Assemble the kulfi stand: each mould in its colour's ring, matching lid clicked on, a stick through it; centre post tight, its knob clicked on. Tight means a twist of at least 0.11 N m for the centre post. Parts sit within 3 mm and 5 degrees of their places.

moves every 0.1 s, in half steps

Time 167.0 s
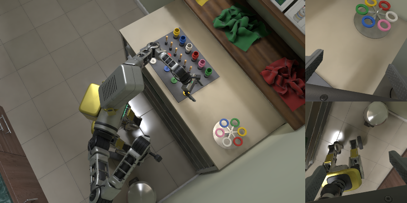C571 R492799286500600500470500405110e450774235 L576857387562571467454500411110e503848458

B555501522
B547501519
L498500500 B539501516
B529501512
B519500508
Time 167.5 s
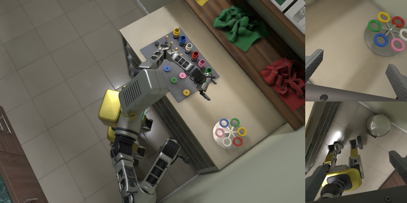C571 R520799283500600500477500403110e481774230 L597858389564571472460500408110e519848456

B509500503
hold
hold
hold
hold
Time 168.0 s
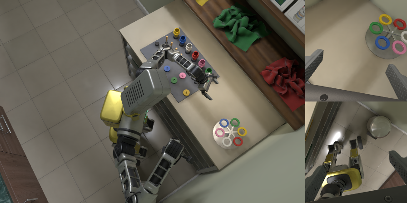C571 R521799283500600500477500403110e484774229 L598857390565571472460500408110e520848455

hold
E509511
E523529
E533542
E530537
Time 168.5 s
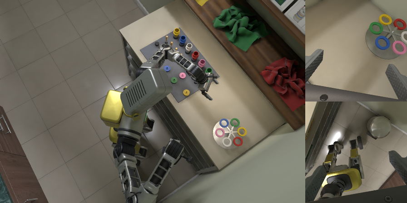C571 R522799283500600500477500403110e484774229 L598857390565571472460500408110e520848455

hold
hold
hold
hold
hold
hold
